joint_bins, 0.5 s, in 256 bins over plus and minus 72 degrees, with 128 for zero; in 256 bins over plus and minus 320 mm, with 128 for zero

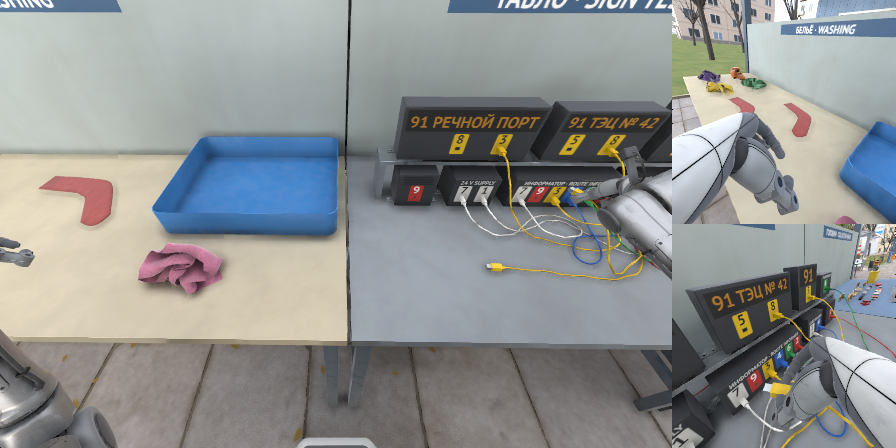R joints 12 63 -7 99 31 -62 102, 667 -613 983, 57 28 -77, 40 -92 -4, 4, tips 17 35 122, 20 62 123, 7 49 67, -11 46 60. L joints 11 23 44 138 23 -108 56, 446 560 1046, 58 -28 -77, -43 -90 0, 15, tips 16 -28 122, 18 -73 124, 7 -47 80, -11 -44 71. Torso joints 735. Base. Head 0 46. Camera 134 -1 1435, 69 0 -72, 0 -100 0

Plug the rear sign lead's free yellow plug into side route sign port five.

170 114 110 83 106 107 149 0 128 128 128 128 128 128 128 128 128 128 128 128 128 128 128 128 128 128 128 38 128 128 128 128 128 128 128 128 128 128 128 128 128 128 128 128 128 128
